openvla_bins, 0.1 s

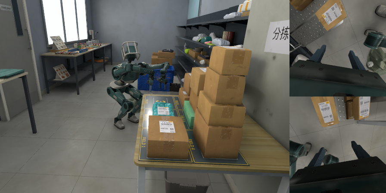R 66 -74 2218, -6 98 16, 1 16 -99, 84. L 221 -105 2341, 0 93 36, -71 -25 66, 74. Base. Camera 1307, 3 -94 -34

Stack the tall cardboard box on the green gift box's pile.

128 129 129 128 128 128 179 128 129 129 128 128 128 171 128 128 128
